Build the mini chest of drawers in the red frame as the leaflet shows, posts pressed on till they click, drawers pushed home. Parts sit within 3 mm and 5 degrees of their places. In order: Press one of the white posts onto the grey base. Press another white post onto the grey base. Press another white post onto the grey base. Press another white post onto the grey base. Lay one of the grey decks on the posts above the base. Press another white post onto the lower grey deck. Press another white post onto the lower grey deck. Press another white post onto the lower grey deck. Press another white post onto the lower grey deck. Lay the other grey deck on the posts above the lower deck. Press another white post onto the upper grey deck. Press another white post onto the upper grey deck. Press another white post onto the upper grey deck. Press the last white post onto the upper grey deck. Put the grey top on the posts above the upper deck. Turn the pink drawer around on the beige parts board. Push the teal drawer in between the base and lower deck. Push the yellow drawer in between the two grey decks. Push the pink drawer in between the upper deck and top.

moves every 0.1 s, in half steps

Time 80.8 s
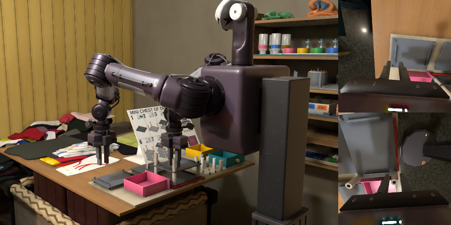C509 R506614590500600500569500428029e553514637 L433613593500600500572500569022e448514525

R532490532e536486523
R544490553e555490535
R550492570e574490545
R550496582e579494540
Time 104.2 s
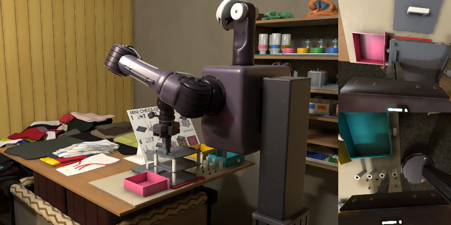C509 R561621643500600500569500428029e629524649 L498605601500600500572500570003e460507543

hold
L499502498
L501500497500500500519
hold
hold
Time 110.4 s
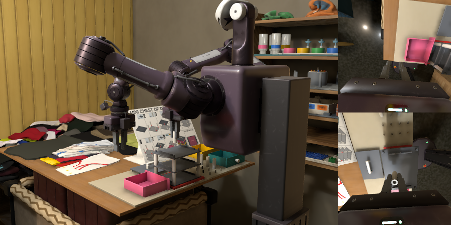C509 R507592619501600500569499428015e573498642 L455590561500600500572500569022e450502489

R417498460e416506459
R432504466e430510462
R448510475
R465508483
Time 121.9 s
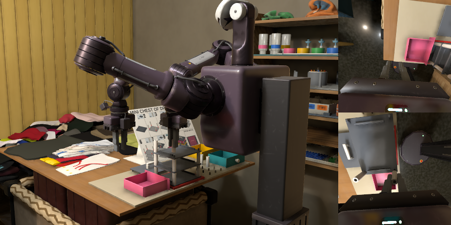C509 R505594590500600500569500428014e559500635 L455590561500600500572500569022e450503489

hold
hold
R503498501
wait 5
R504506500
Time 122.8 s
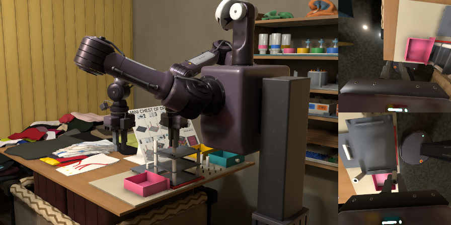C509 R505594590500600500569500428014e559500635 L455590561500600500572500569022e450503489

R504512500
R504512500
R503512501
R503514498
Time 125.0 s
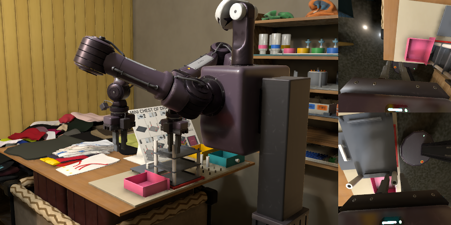C509 R506600590500600500569500428029e557502635 L455590561500600500572500569022e450503489

R537488536
R551488560
R558492580e580494539
R558498589e588496537
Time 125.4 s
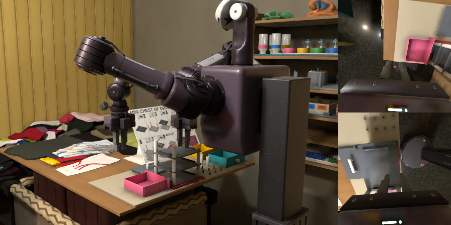C509 R517598605500600500569500428029e572501643 L455590561500600500572500569022e450503489

R555500591e587504530
R555500591e584508525
R555500591e585510520
R555502591e580514514
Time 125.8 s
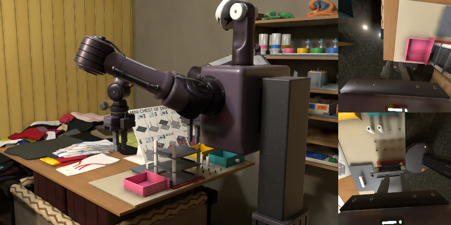C509 R529598626500600500569500428029e592502649 L455590561500600500572500570022e450503489

R555502591e574516508
R555500591e569516504
R553504592e563518501
R550520587
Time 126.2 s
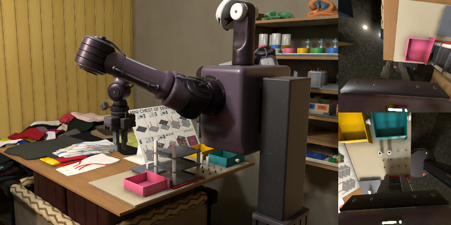C509 R539599644500600500569500428029e610506650 L456590561500600500572500569022e450503489

R547540577
R535568556
R519586533e495546515
R510576513e490550515
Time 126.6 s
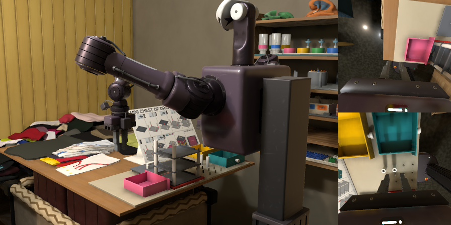C509 R547615657500600499569499428029e615515652 L456590561500600500572500570022e450503489

R503556501e493540511 L501500497
R501528497e494522506
hold
R501498497
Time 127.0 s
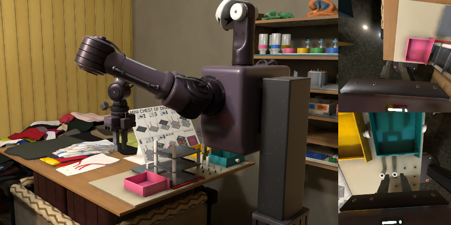C509 R547621658500600500569500428029e615520653 L456590561500600500572500569022e450503489

hold
hold
hold
R499498498
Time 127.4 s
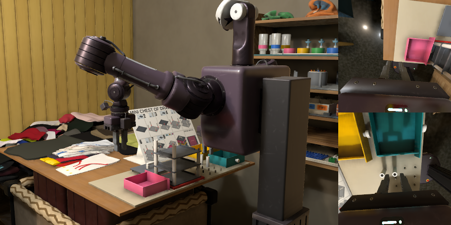C509 R547621658500600500569500428029e615520653 L456590561500600500572500569022e450503489

R498498497
hold
hold
hold
R501522497
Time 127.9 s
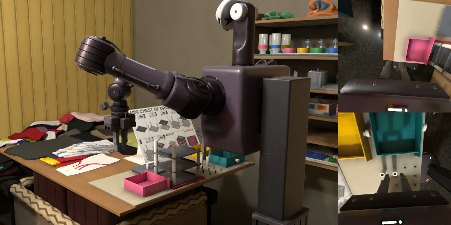C509 R547621657500600500569500428029e614520653 L456590561500600500572500569022e450503489

R501544495e481524507
R502548496e488532507
R501542497e487536505
R502524499e495524503
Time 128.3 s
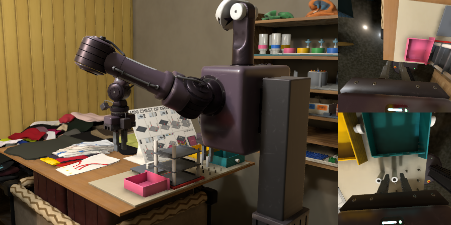C509 R547631657500600500569500428029e612526654 L456590561500600500572500569022e450503489

R501506497
hold
R501498497500500500471
hold
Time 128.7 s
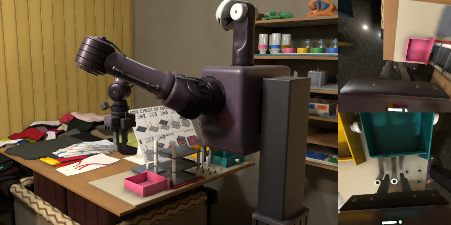C509 R547632657500600500569500428029e612528654 L456590561500600500572500569022e450503489

hold
hold
hold
hold
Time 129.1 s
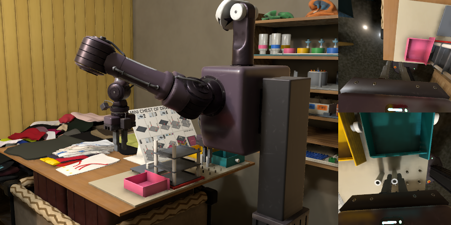C509 R547632657500600500569500428015e612528654 L456590561500600500572500569022e450503489

R502494499
R502478499
R502456499
R501430497
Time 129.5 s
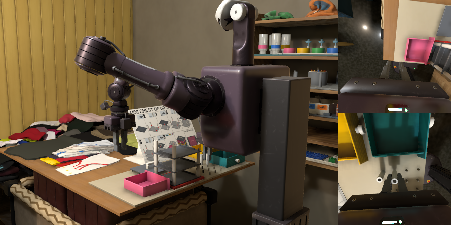C509 R547627657500600500569500428015e614526654 L456590561500600500572500569022e450503489

R501414497
R500406496e508464493
R497406495e499450491
R488410491e485442490
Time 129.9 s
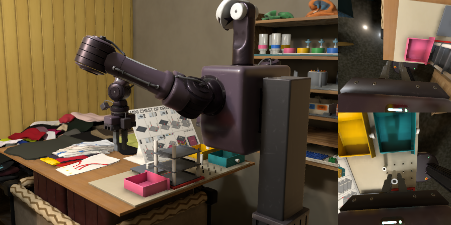C509 R546607657499600500569500428015e617518652 L456590561500600500572500569022e450503489

R477420484e473442490
R462438474e457442490
R450458466e445452493
R439478459e433468497
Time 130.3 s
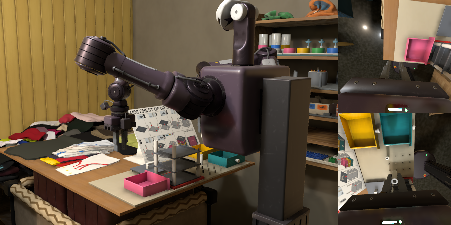C509 R538593652500600500569500428015e610506650 L456590561500600500572500569022e450503489

R432492454
R427496450
R427498450
R440506456
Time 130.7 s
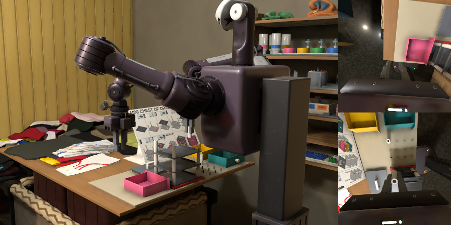C509 R522592641500600500569500428015e593503649 L455590561500600500572500569022e450503489

R455510466
R468506477e458498492
R480504486
R491502492
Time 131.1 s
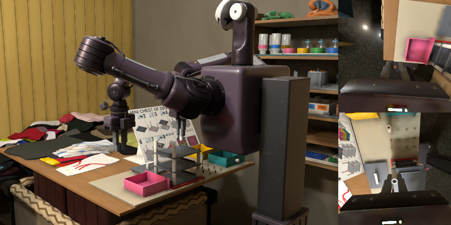C509 R513593636500600500569500428015e584502648 L455590561500600500572500569022e450503489

R497504495
hold
hold
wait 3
R504498500
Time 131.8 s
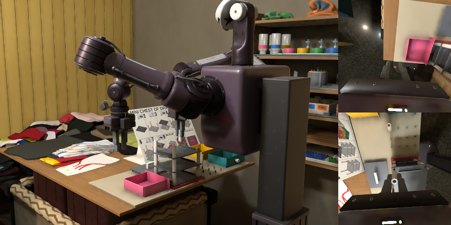C509 R512594635500600500569500428015e583503648 L455590561500600500572500569022e450503489

hold
hold
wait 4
R503506501
R503512501
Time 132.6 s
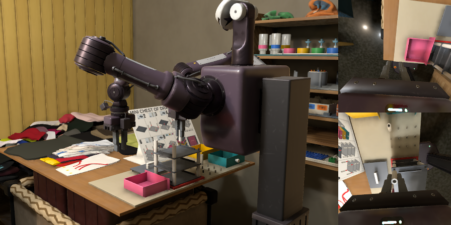C509 R513594635500600500569500428015e583503648 L455590561500600500572500569022e450503489

R503514501
R502512499
R502512499
R502514499
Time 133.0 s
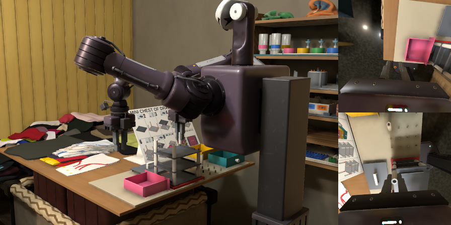C509 R513598636500600500569500428015e582505648 L455590561500600500572500569022e450503489

R502516499
R502516499
R504516500
R504520500
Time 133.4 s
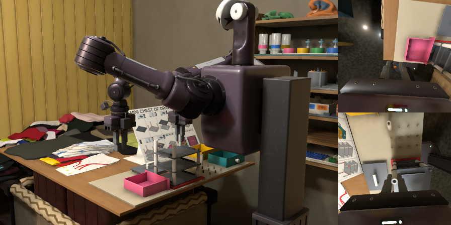C509 R513600636500600500569500428015e582506649 L456590561500600500572500569022e450503489

R504520500
hold
R504520500
hold
R504518500
R504510500
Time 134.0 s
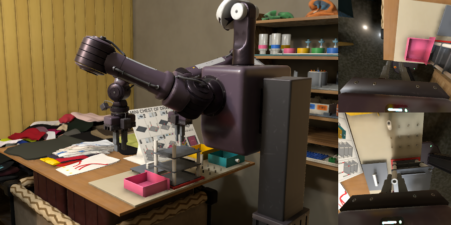C509 R512600636500600500569500428015e581506649 L456590561500600500572500569022e450503489

R504502500500500500514
R504500500
hold
hold
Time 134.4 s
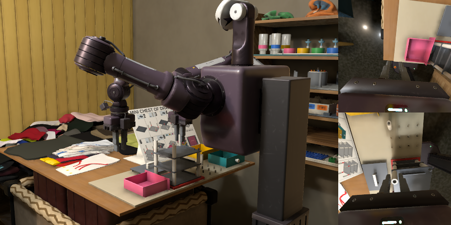C509 R513600636500600500569500428029e582506649 L455590561500600500572500569022e450503489

hold
hold
R505496501
R518492515
R534490531e532490503
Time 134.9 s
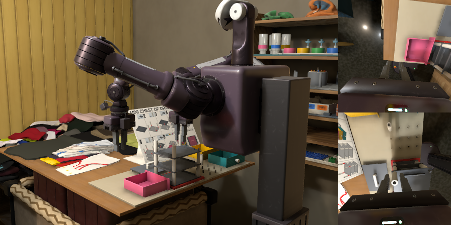C509 R514599637500600500569500428029e584506649 L455590561500600500572500569022e450503489

R554490550
R566494566
R573500573
R570508573
